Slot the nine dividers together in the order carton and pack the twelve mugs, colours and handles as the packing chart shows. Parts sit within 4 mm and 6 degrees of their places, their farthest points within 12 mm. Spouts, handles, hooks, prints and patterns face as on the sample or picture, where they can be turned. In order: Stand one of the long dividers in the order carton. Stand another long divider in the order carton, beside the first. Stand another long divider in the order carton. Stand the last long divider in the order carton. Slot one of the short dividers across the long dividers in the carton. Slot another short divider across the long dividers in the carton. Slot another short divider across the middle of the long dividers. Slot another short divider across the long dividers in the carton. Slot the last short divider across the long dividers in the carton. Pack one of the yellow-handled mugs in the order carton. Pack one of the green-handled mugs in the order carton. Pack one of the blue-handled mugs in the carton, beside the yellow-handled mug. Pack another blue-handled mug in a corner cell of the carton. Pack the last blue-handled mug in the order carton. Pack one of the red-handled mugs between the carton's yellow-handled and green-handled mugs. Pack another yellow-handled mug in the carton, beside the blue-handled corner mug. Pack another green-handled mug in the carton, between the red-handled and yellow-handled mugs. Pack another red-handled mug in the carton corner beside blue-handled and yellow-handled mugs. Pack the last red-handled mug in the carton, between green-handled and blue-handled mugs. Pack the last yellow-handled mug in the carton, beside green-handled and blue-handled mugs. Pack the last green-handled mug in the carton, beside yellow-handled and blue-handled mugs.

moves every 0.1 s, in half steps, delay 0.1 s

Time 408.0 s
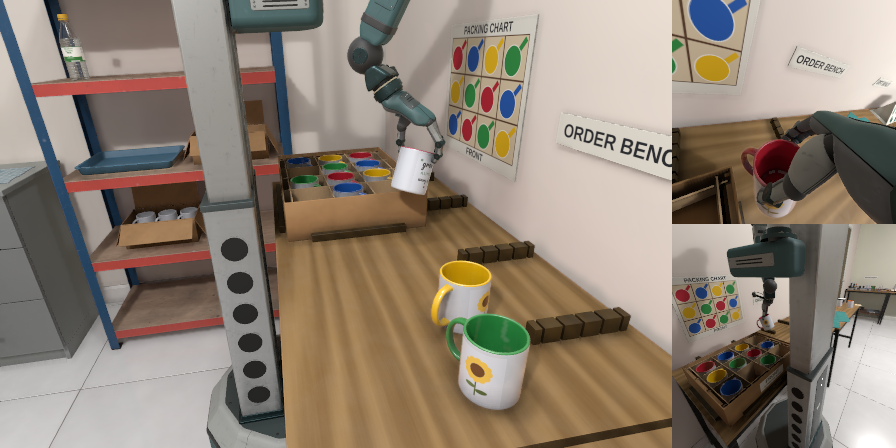C525 R544561475507597522578508438073t514503625i521591626m504593625e547427465

R506496539495468514500
R503498540495468514500
R503498540493468512500
R503498540493468512500
R501498538493468512500
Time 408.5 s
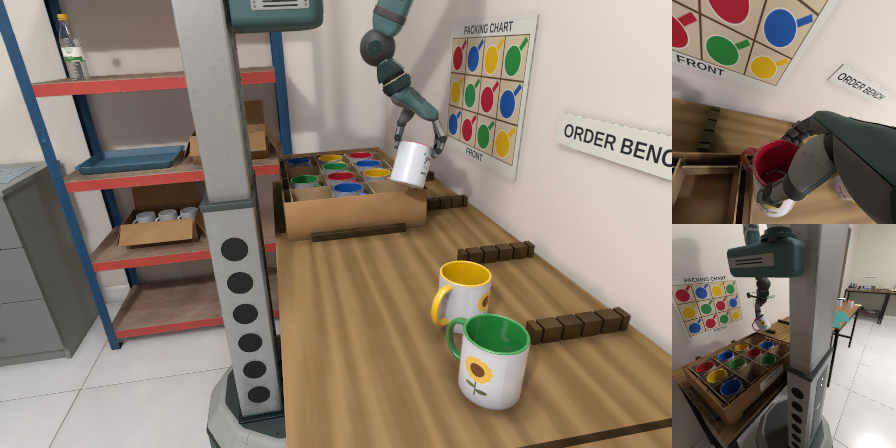C525 R545561485489598515592516464073t514504625i521591626m504593625e549422477

R500496537493466512500
R499496539493466512500
R499498539493466512500
R497498538493466512500
R494498538493466512500
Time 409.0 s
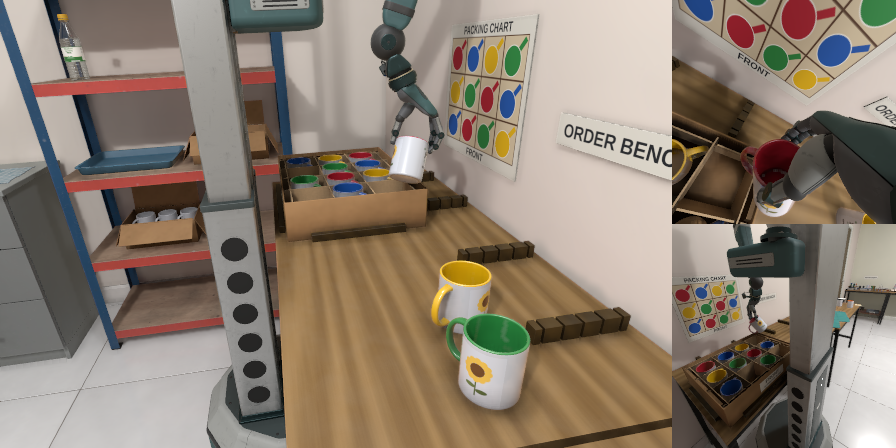C525 R544561496474596501596526496073t515504625i521591626m504593625e549416492

R494498538494466511500
R494498538494466511500
R493498537494466511500
R490500537494464511500
R490500537494464511500
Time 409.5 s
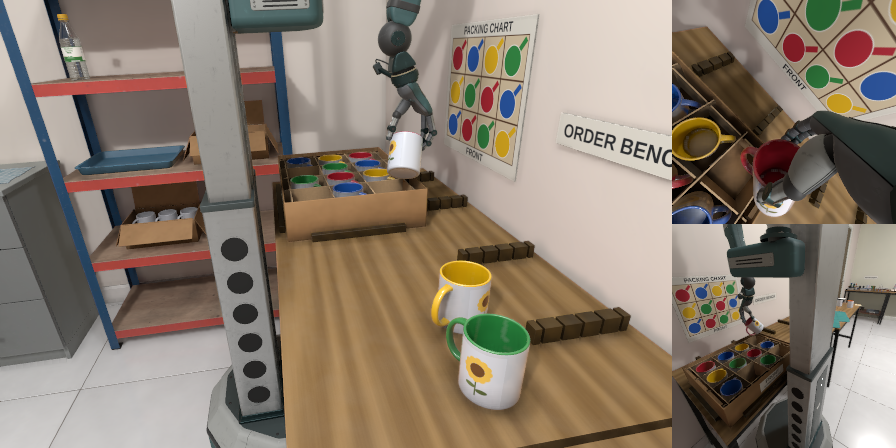C525 R541561505467593487591536522073t515504625i521591626m504593625e548414502

R488498536494466511500
R487498535494466511500
R487498535494464511500
R488498533493464510500
R486500532494464508500
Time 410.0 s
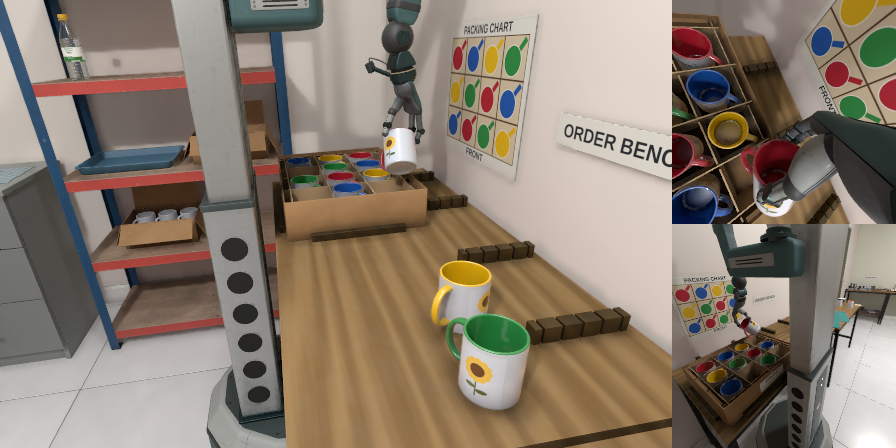C525 R538561514465588469574546548073t515504625i521591626m504593625e546413514

R483500533496464509500
R481498533494464511500
R482498531494464511500
R480500530494464511500
R480500530494464511500
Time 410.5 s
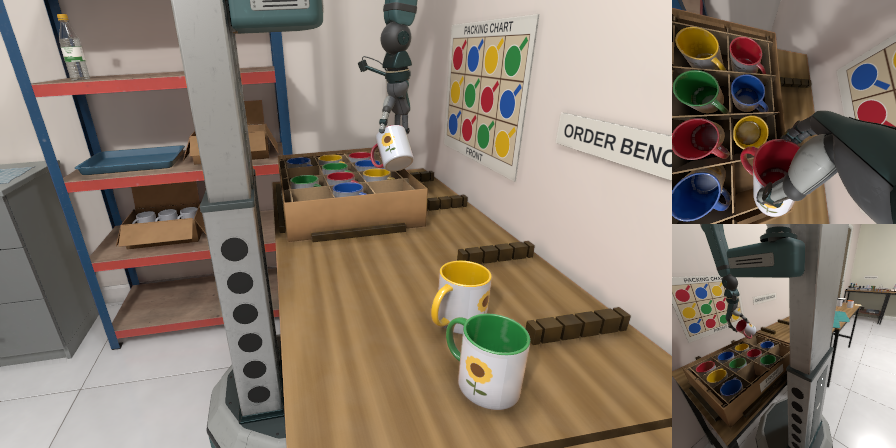C525 R532561523472583451546556568073t514504625i521591626m504593625e541413528

R480498530496464509500
R479498529496466509500
R477500525496466509500t503538494m502484498
R477500525494464511500
R475498527494464511500
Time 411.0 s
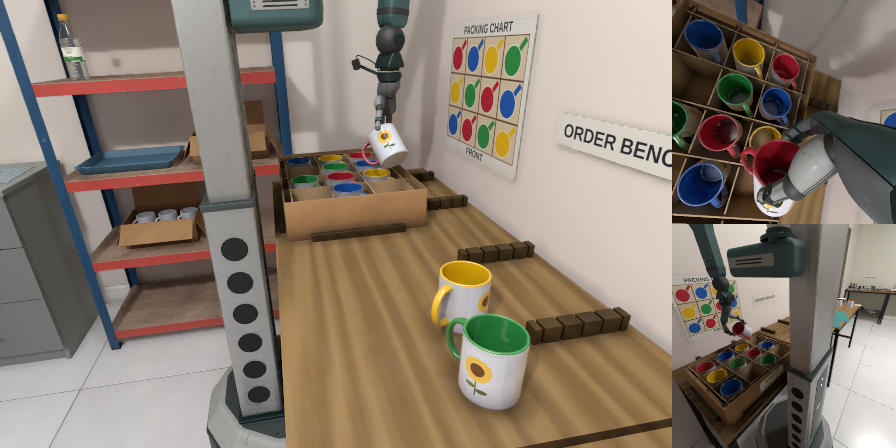C525 R527561529482578440519562576073t515504625i521591626m504593625e536414536

R474498525496464509500
R475500524496464509500
R475500524494464511500
R473498523494464511500
R472498521494464511500
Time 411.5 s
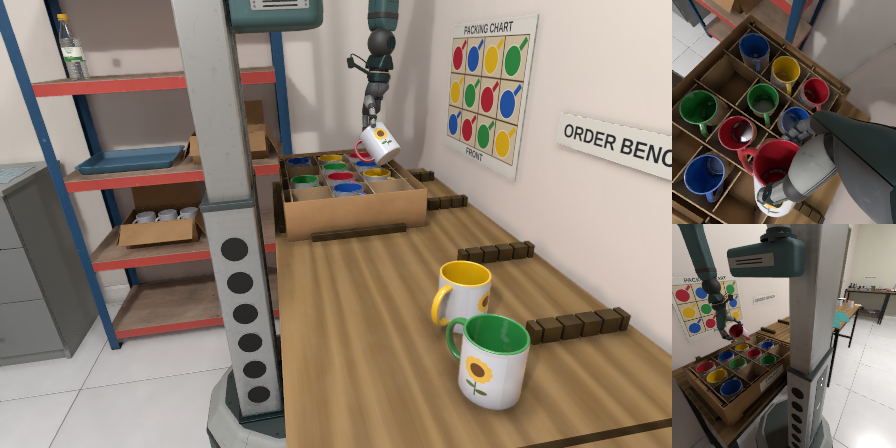C525 R521561535497574433486566573073t515504625i521591626m505593625e529415547

R474500518496468509500
R484500511496482505500
R495498504499494502500t504538495i498474498
hold
hold
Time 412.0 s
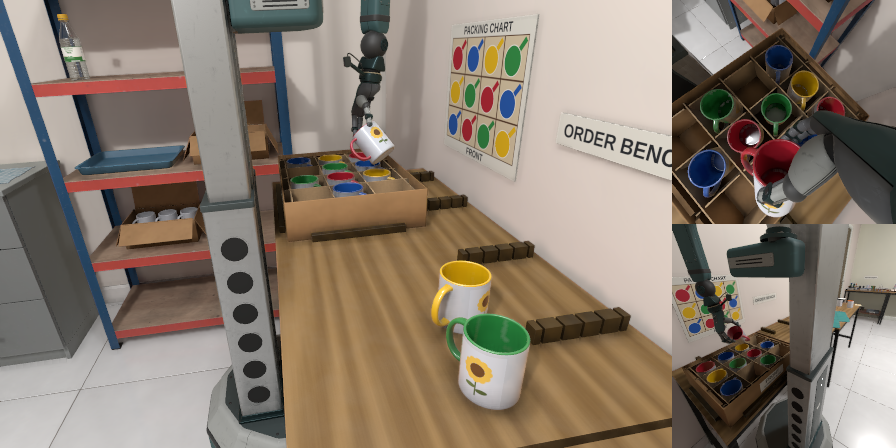C525 R517561538506572431469567567073t515504625i521591626m505593625e524416553

hold
hold
R496498505
hold
hold
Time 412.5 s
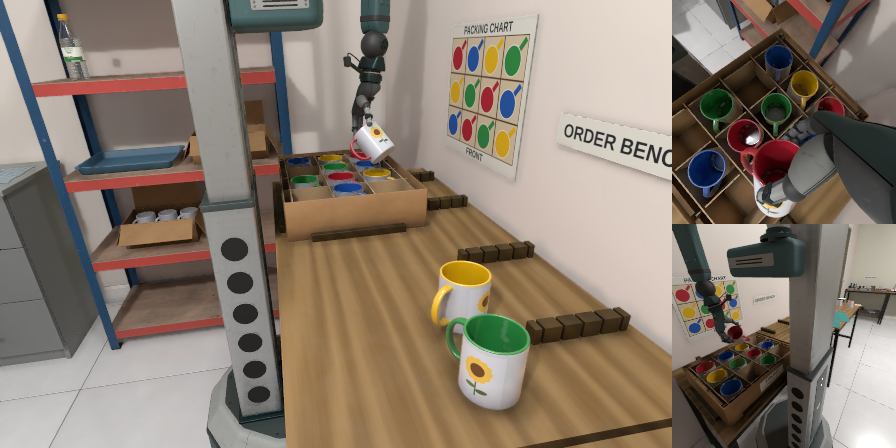C525 R517561538506572431469567567073t515504625i521591626m505593625e524416553

R496498502
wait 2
R486500509498484503500
R474500518494470508500
R467498521493466510500
R469498519493464510500
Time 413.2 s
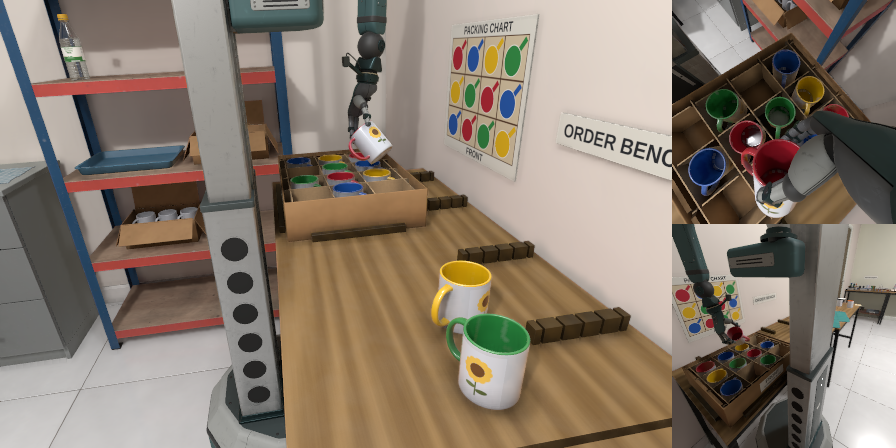C525 R515561540512571431460567562073t515504625i521591626m505593625e521417556

R471498516494464511500
R470498513494464511500
R469498512494466511500
R468500513493466510500
R469500512493466510500
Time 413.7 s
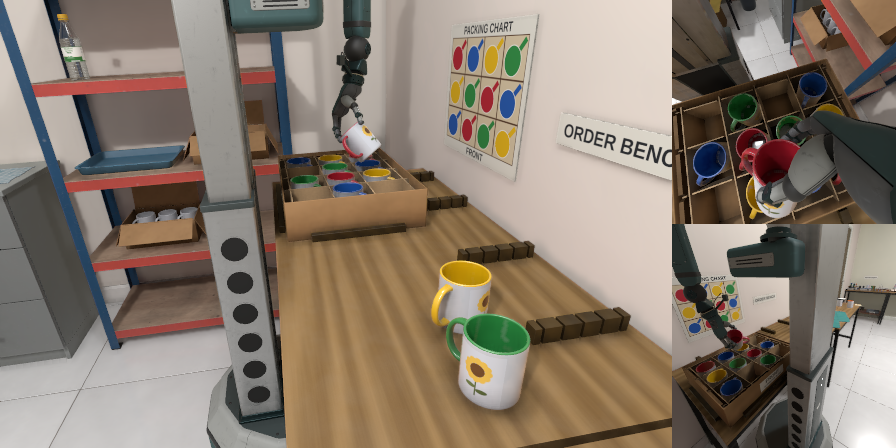C525 R507561544527569433435564540073t515504625i521591626m505593625e511419564

R470498510493466512500
R471498509493466512500
R471498509493466512500
R470498507492468511500
R468498506492468511500i499475498m500485499
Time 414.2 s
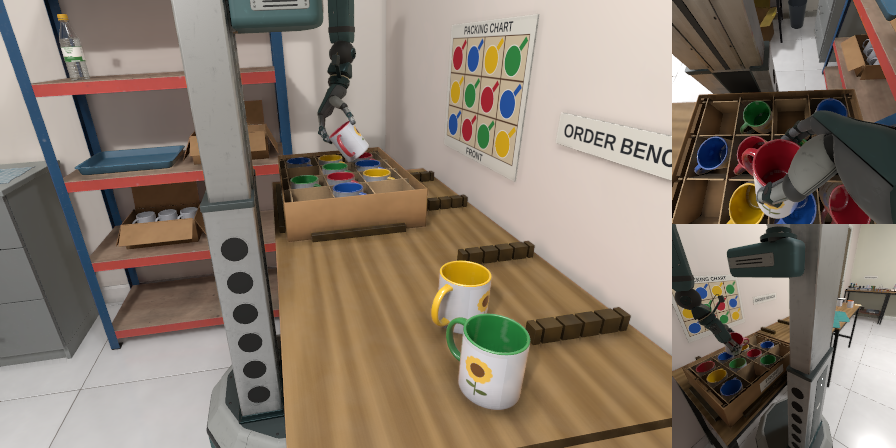C525 R499561547542569441418557509073t515504625i520591626m505593625e498422572

R471498506494468511500
R471498506493468512500
R470498503492468511500
R470500503492468511500
R470500503492468511500
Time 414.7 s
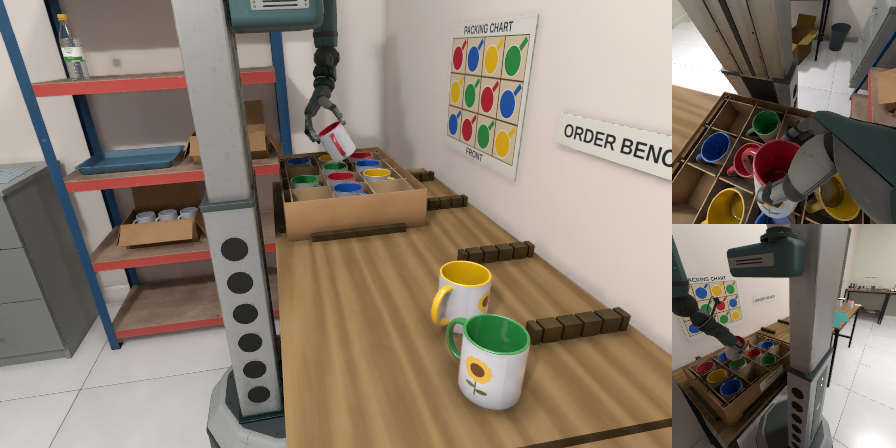C525 R492561549550570449414548482073t515504625i520591626m504593625e489424575

R472498501490468513500
R473496500490470513500
R473498500490470513500
R471498499490470513500
R472498497490470513500
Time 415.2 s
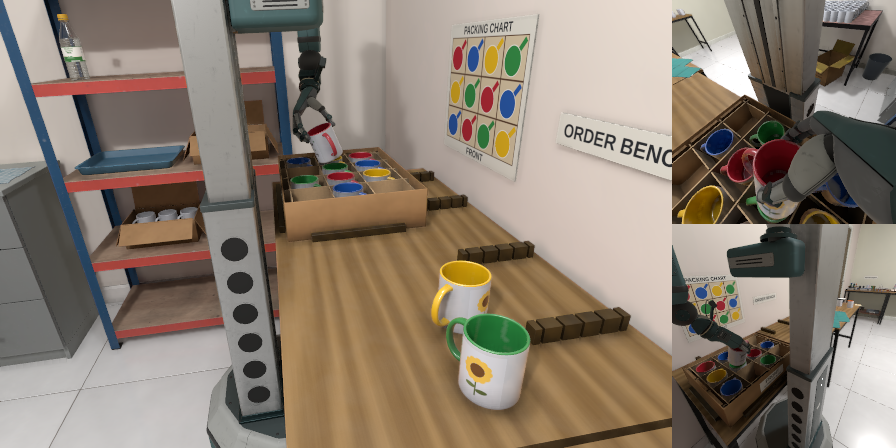C525 R484561550555573458419534453073t515504625i520591626m504593625e477427578

R472498497490472513500
R474498498490472513500
R475498497489472514500
R474498495488472513500
R474498495488472513500
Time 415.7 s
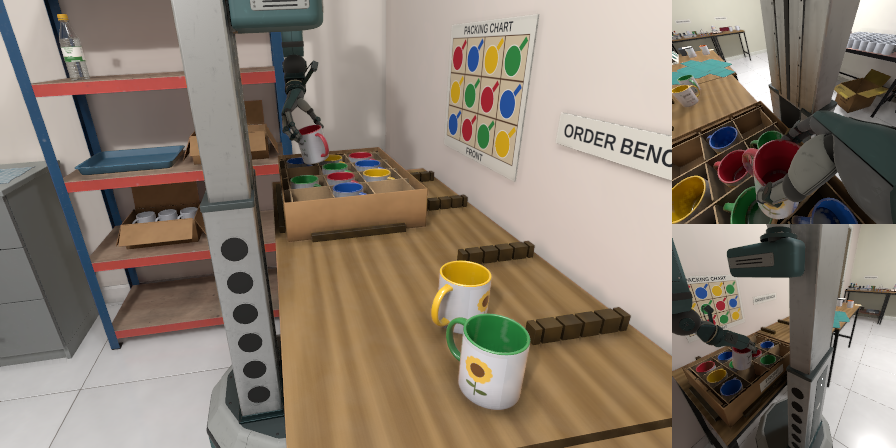C525 R476561549556576467434517427073t515504625i520591626m504593625e463431579

R474498495488474513500
R478498493489476512500
R480498493490480510500
R488498496492486507500
R494498498496492505500
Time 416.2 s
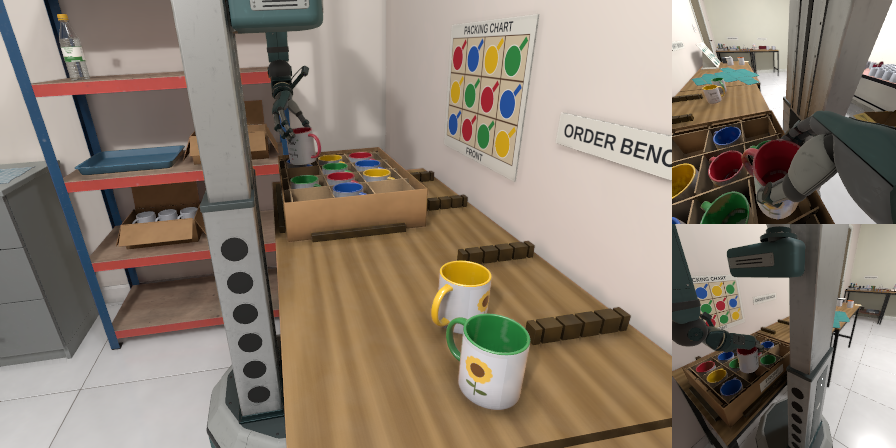C525 R469561548554579471451502413073t515504625i520591626m504593625e454433578

hold
R500498500
hold
hold
hold
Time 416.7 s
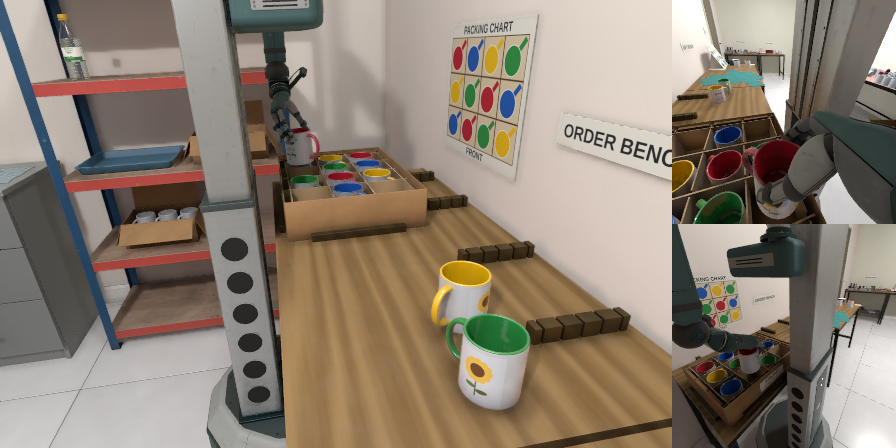C525 R469561548554579472453501412073t515504625i520591626m504593625e454433578

hold
R500498497
hold
Rt502538495
R501498498
hold
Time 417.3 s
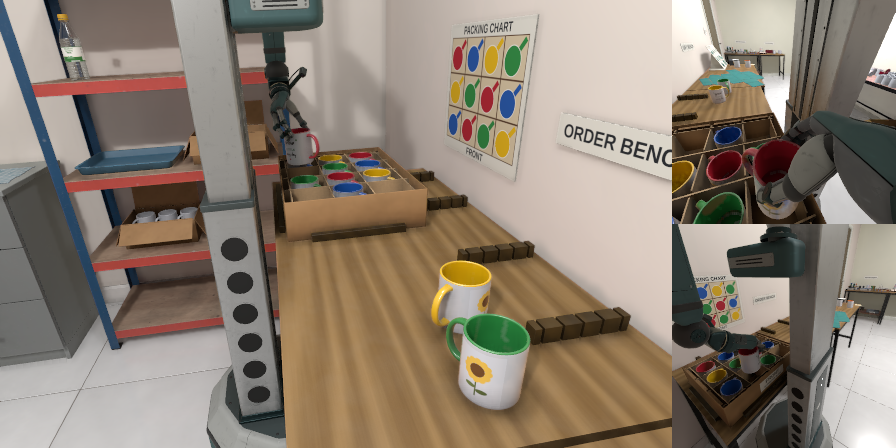C525 R469561547554579472453501412073t515504625i520591626m504593625e454433578

R500500500
R500508500
R503518500499500502500
R503522500500500503500
R504526498
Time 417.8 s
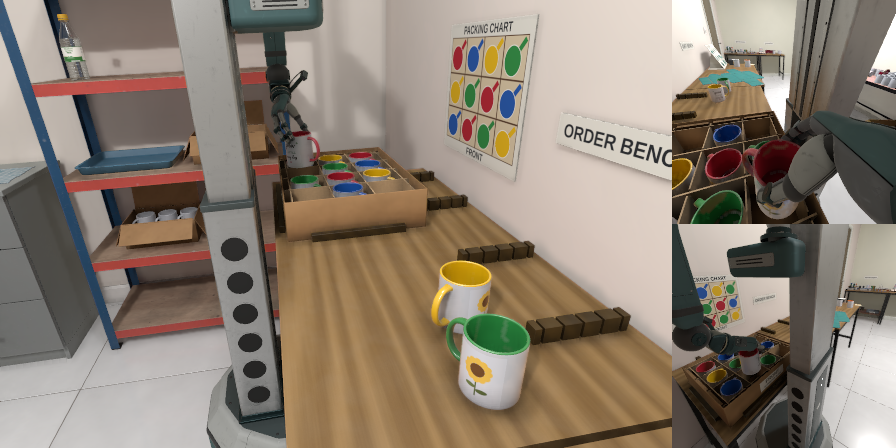C525 R469565547553580472453500412073t515504625i520591626m504593625e455437578

R501534498
R501544498
R500554500
R500562500
R500562500
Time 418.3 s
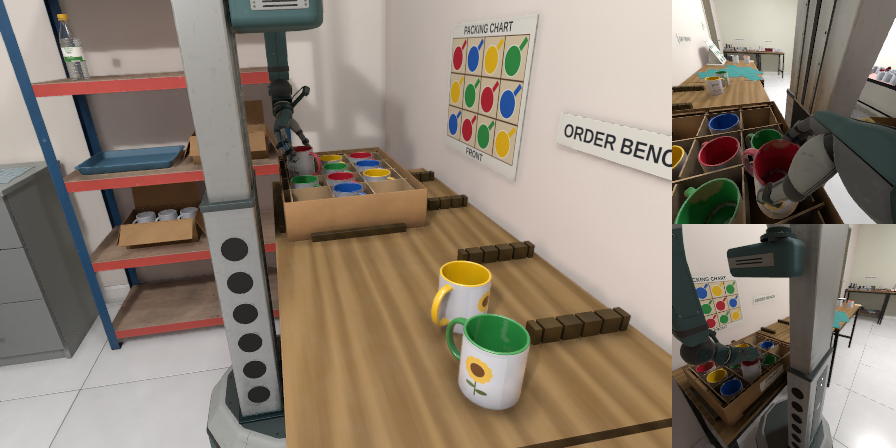C525 R470578547553580472453500412073t515504625i520591626m504593625e455450579

R500556500
R500544500
R500532500
R500522500
R500514500
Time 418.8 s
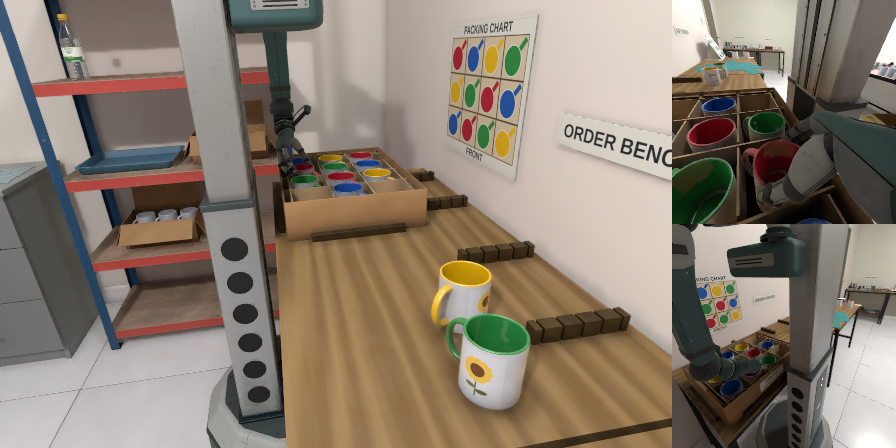C525 R470590547553580472453500412073t515504625i520591626m505593625e455462578

hold
hold
hold
R494504501
hold
R494504501503498500500
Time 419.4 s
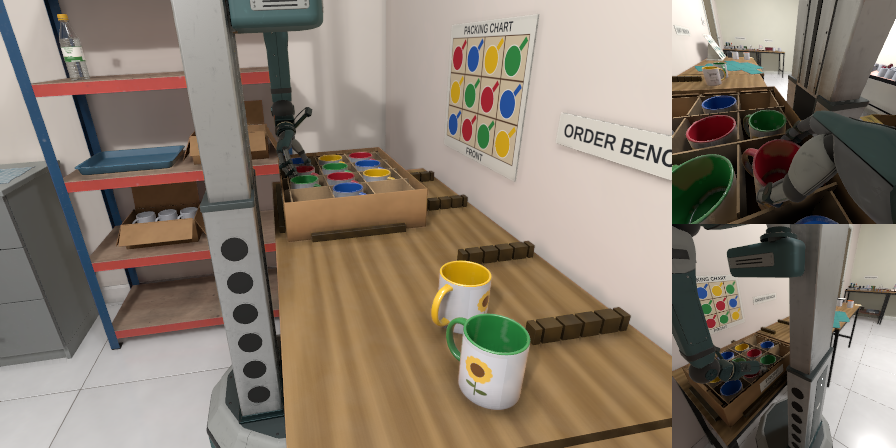C525 R470590547552580471453499412073t515504625i521591626m506593625e455463578

hold
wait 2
R496506499t501520500i500487501m499492500
Rt500501500i499500500m499500500
R497504500t500498500i500502500m500502500
Rt499497500i499504500m499505500
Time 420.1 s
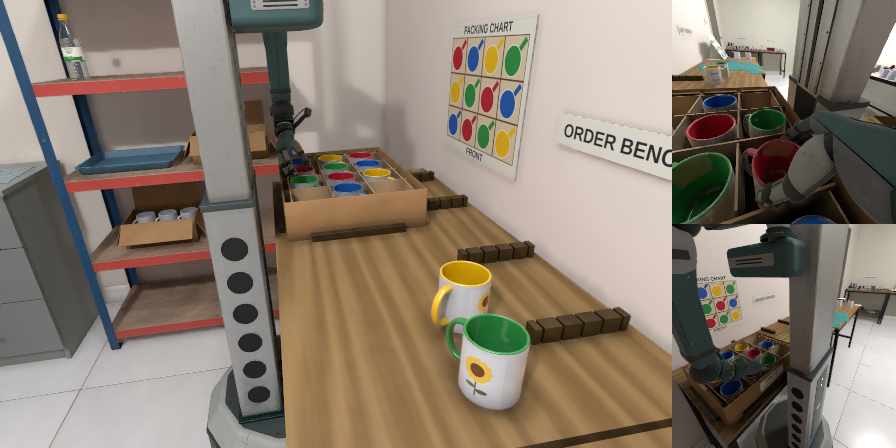C525 R469591547552581472454499411076t516501625i521591626m507593625e455463578

Rt499497500i500504500
Rt499498500i500502500m499504500
Rt499498500m499504500
Rm498505500
Rt499497500m498506500
hold
Rt499497499m497507499
hold
Rt498496499m497508499
R497494498
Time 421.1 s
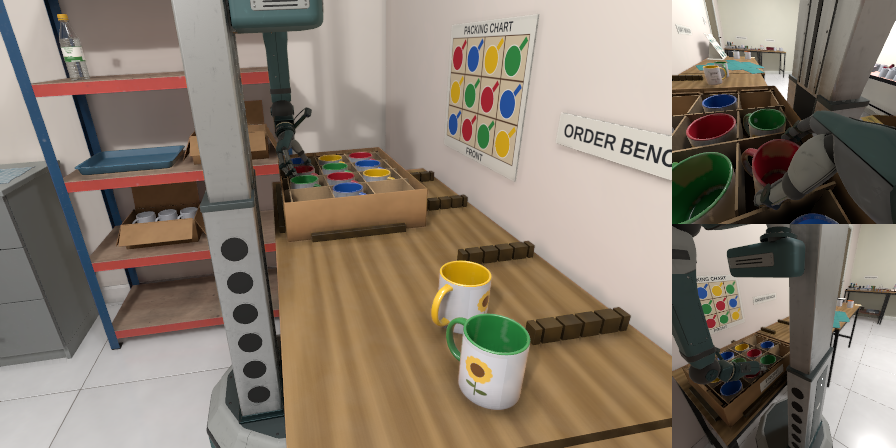C525 R470591548552581472454499411080t516500625i521595626m507595625e455463578

R497476498m496509499
R497454500502502497500t499492499i500504500m495511499
R499434502t500495500m498504500
R508440503502508497500t501498500i500504500m500498501
R518466509506516495500m501495500
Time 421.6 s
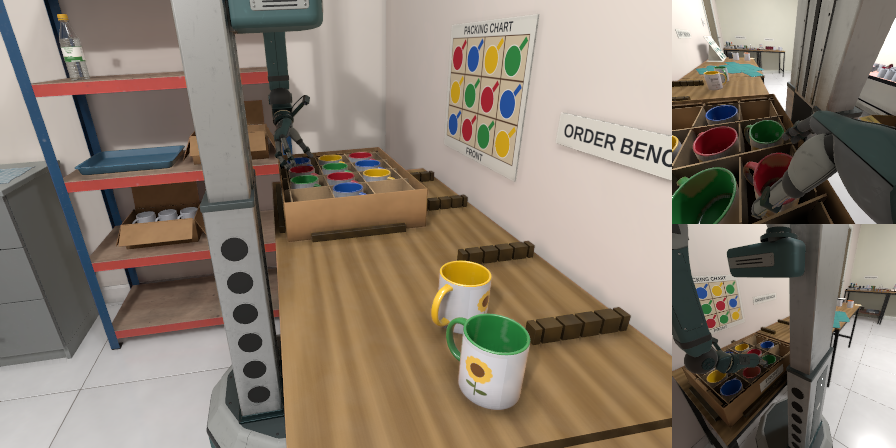C525 R470578548553580472451502413095t514492624i521600626m503605625e455450579

R525488513509522492500
R531496515510526490500m501498500
R535496516511530488500
R538496516511530488500
R538496513511530488500
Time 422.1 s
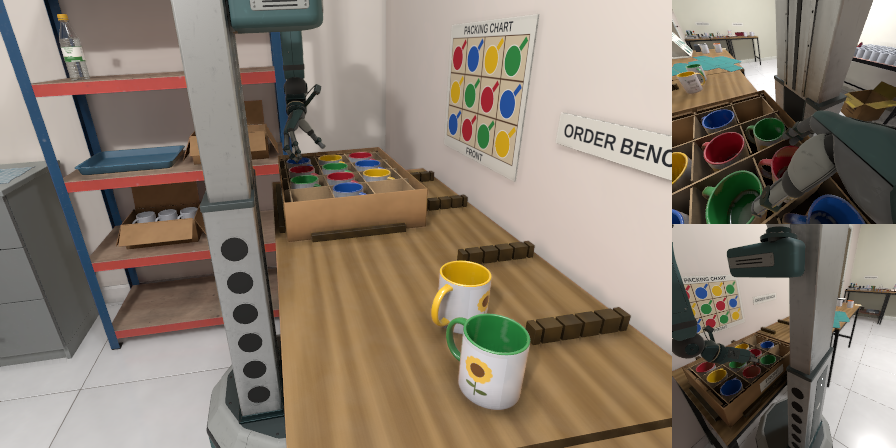C525 R478576552552579467434513426093t515493624i521600626m504601625e466446581

R538496513511530488500
R539496511510530487500
R540496510510532487500
R541496508510532487500
R542498507508530489500
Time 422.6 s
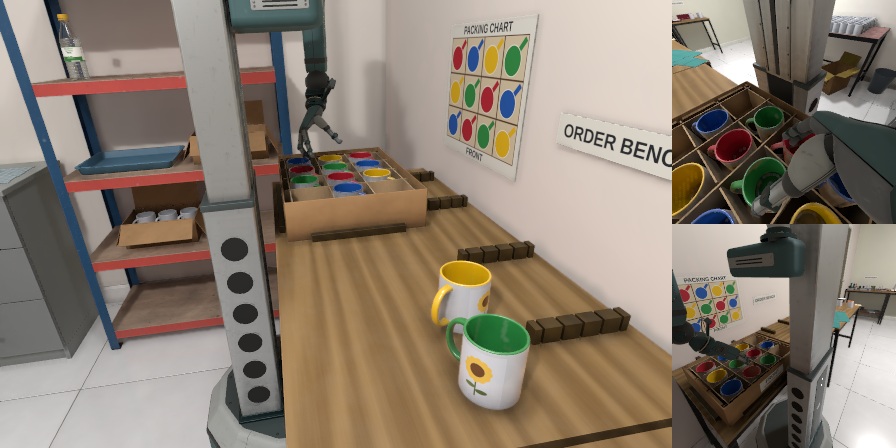C525 R489575555550576459417528451093t515493624i521600626m504601625e482442580

R544496505508530489500
R544496505510532487500
R543496502507532488500
R544498501507532488500
R546498499507532488500
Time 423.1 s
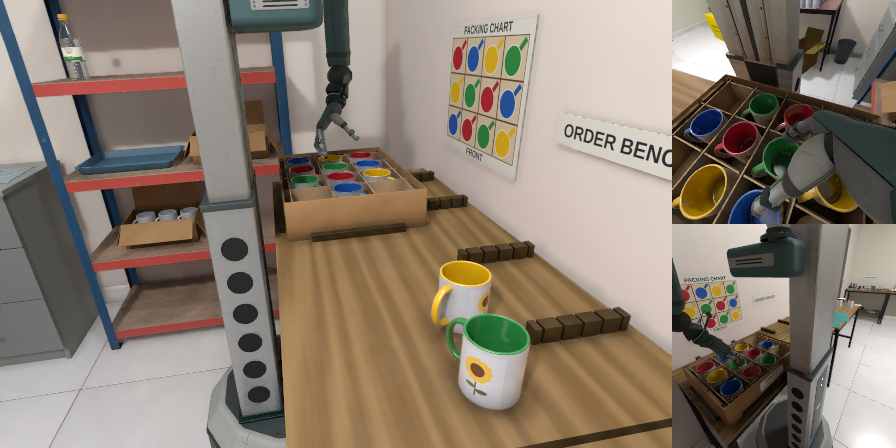C525 R502574555544574450411541483093t515493624i521600626m504601625e500438575

R546496495507532488500
R546496492507534488500
R546498492507534488500
R546498492506532489500
R547496490504532488500
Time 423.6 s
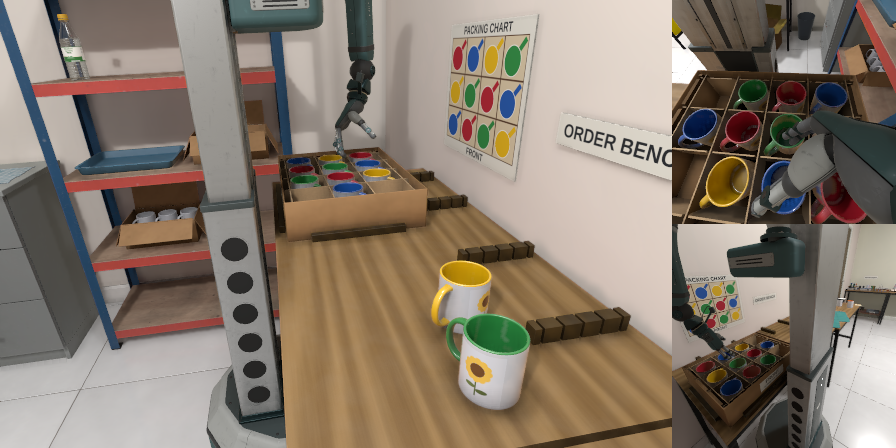C525 R514574553536573442415551511093t515493624i521600626m504601625e511436569

R548496486504534488500
R547498483504534488500
R546498482504534488500
R547498480505534486500
R548498479504534488500
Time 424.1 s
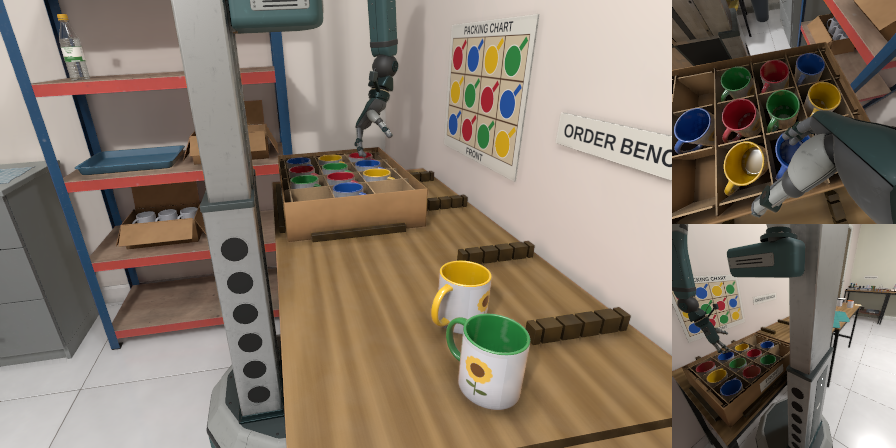C525 R528573548522573435431559542093t515493624i521600626m504601625e526433558

R547498477504534488500
R546498475504534488500
R546498472504534488500
R545500469503534490500
R544500468503534490500
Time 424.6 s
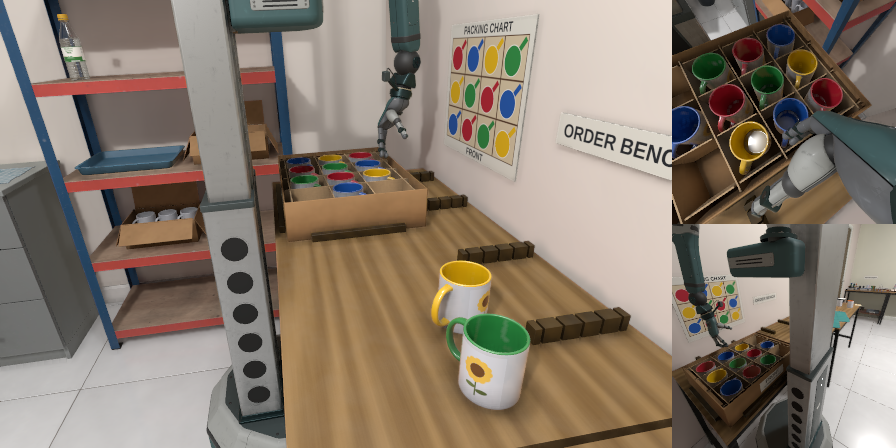C525 R540573541509573433453563562093t515493624i521600626m504601625e535431548

R543498465504534488500
R542498464504536488500
R541500461503536490500
R541500458503534490500
R539500457503534490500
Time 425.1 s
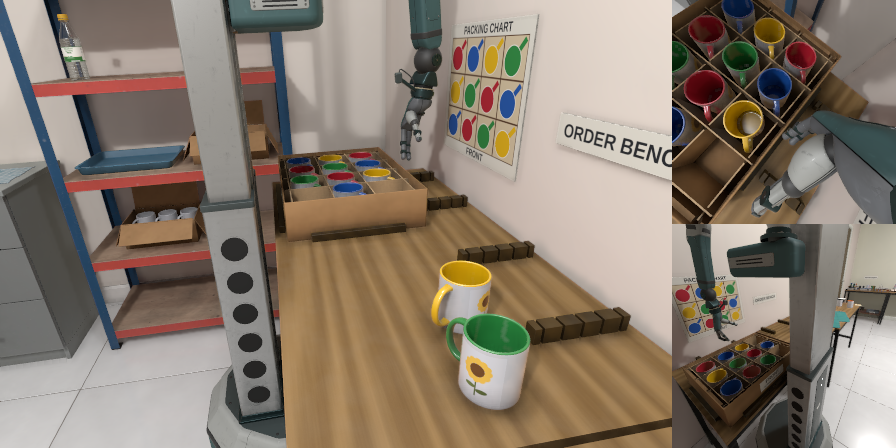C525 R552573531494575434483564575093t515493624i521600626m504601625e543430535

R539500454503534490500
R537500453503534490500
R535500449503536490500
R534500448503536490500
R532500447503534490500
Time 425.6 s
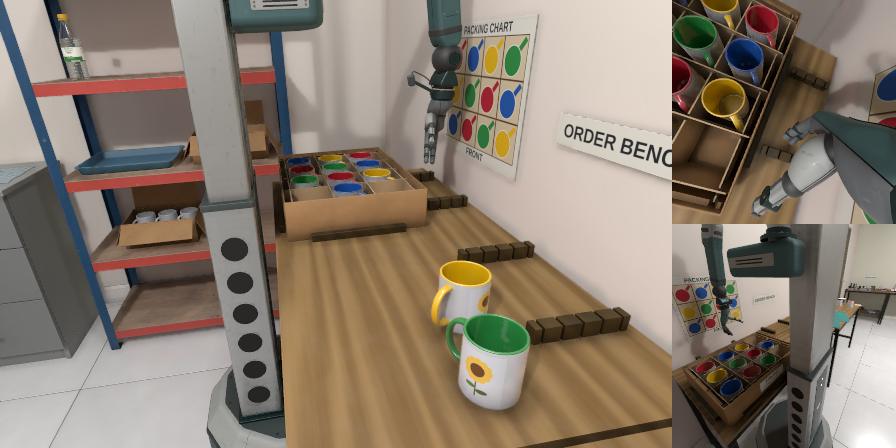C525 R562573518480578440515563576093t515493624i521600626m504601625e549429521

R532500444501534488500
R528500441501536488500
R527500440501536488500
R526502437501534488500
R523502435501534488500
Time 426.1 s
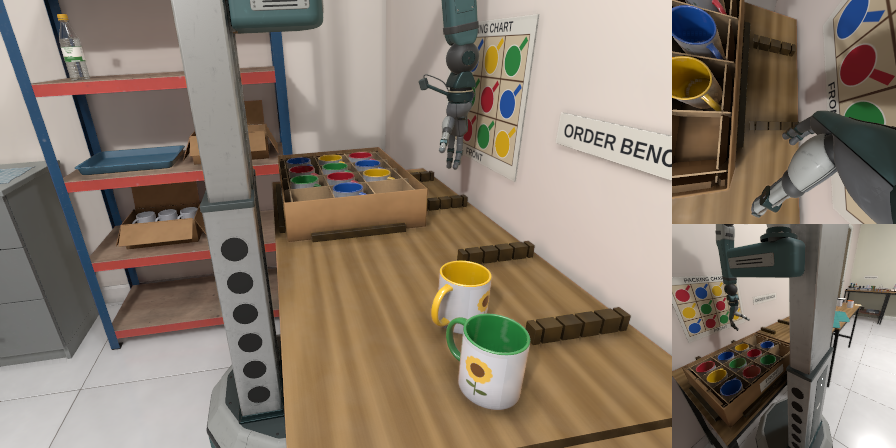C525 R570573502470581450546558567093t515493624i521600626m504601625e552428506

R519502434501534488500
R517502433501534488500
R516502432500534490500
R512502430502536491500
R511502428501536488500
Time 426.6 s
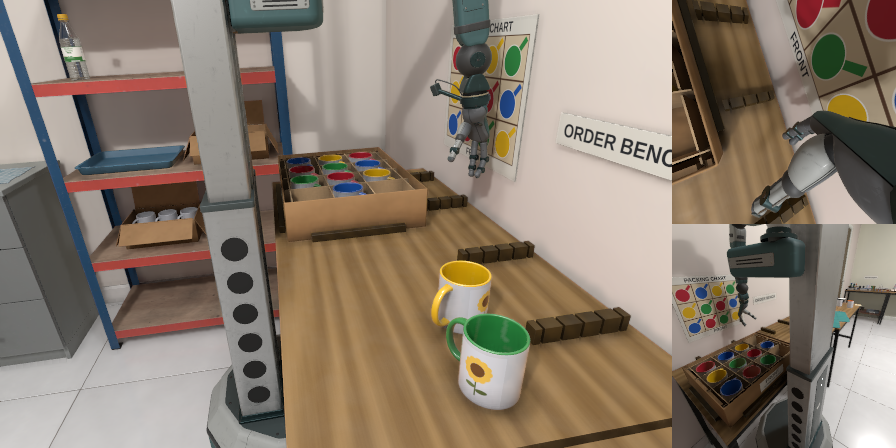C525 R575574485463585463571552548093t515493624i521600626m504601625e553429490

R509502427501534488500
R505502426501534488500
R502502424501534488500
R499504424501534488500
R498504442500526490500
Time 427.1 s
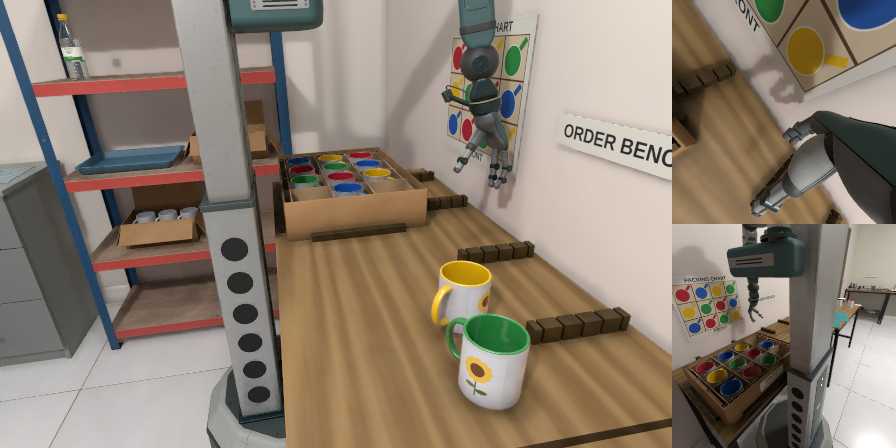C525 R577575465462589476588543521093t515493624i521600626m504601625e551429475

R499502472
hold
R498498499500500500500
hold
hold
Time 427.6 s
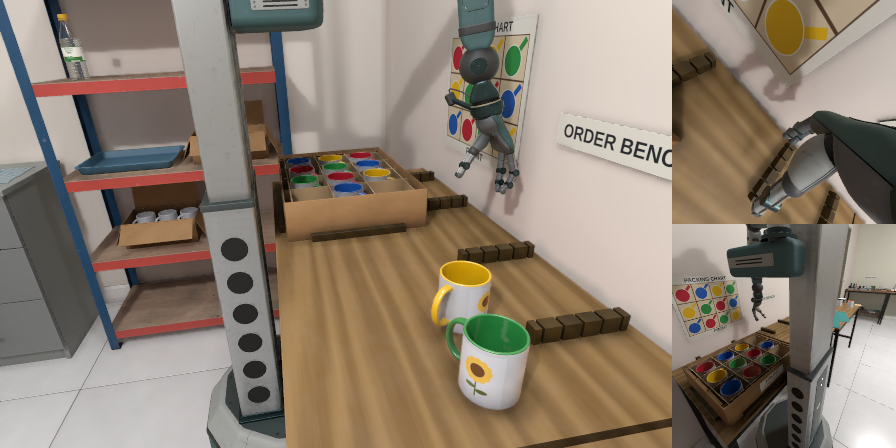C525 R576575460463591480591540513093t515493624i521600626m504601625e549430470

R497502468501514496500
R494504438500530490500
R489504424501534488500
R486504422500534487500
R484504424500534487500
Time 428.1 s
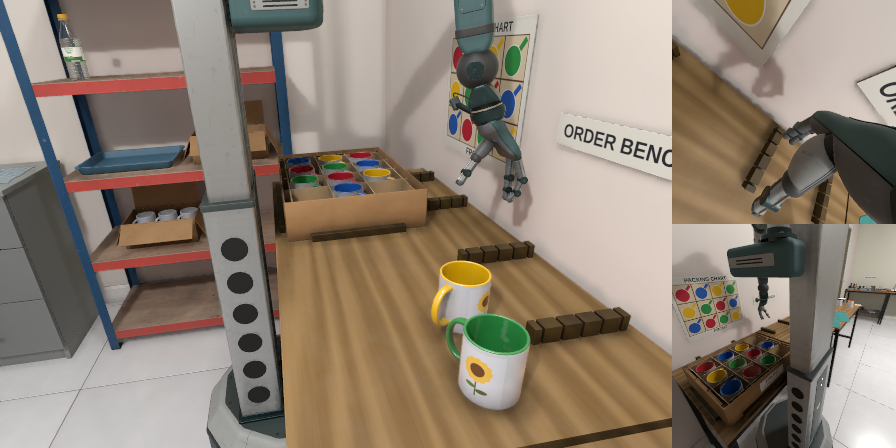C525 R575576445467594489594532491093t515493624i521600626m504601625e545431459

R480504423500534487500
R476504422500534487500
R473504423500534487500
R470504423500532487500
R469504425498532489500
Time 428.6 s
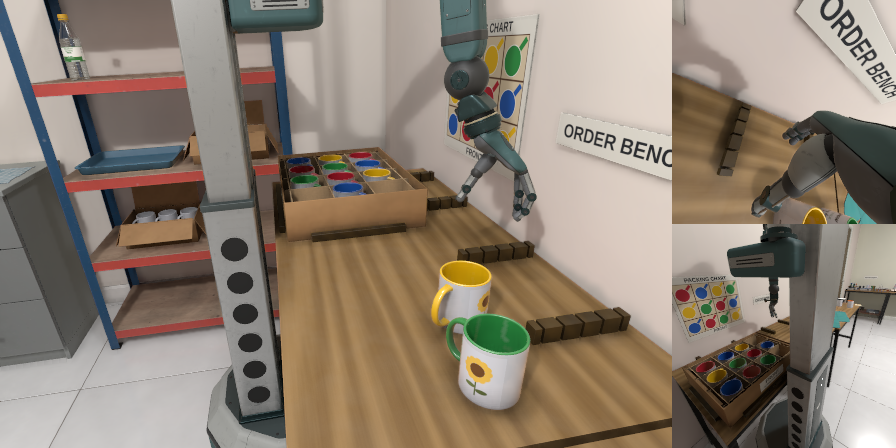C525 R570577427475597497590522464093t515493624i521600626m504601625e540433448

R463504425500532487500
R460506426498534486500
R458506426498532486500
R455504427497532488500
R452504430497532488500
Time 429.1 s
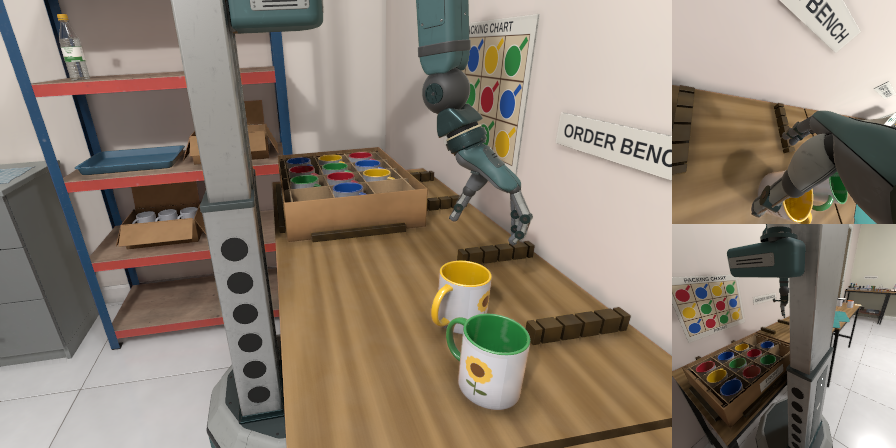C525 R561579407487599502577511437093t515493624i521600626m504601625e530437436

R450506433497532488500
R450506436497530488500
R454504444496526489500
R467502463498516493500
R481502481498508496500
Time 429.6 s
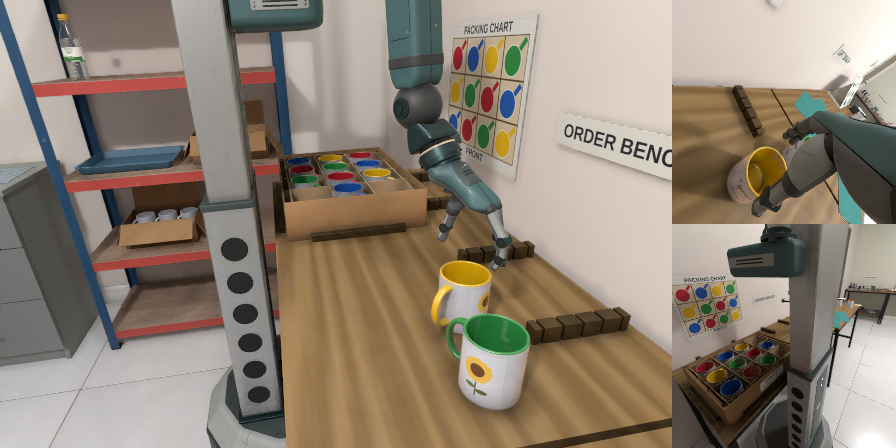C525 R549580391499600502558502418093t515493624i521600626m504601625e520440427

R493500492498504499500
R497500498
hold
hold
R502518501498498499500
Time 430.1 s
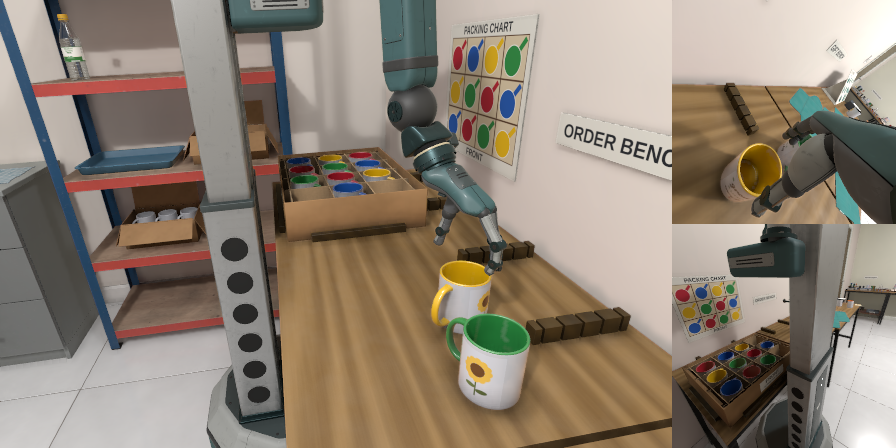C525 R548580389500600502556501417093t515493624i521600626m504601625e518441425

R502536504
R500540503
R500536500
R500528500
R500520500
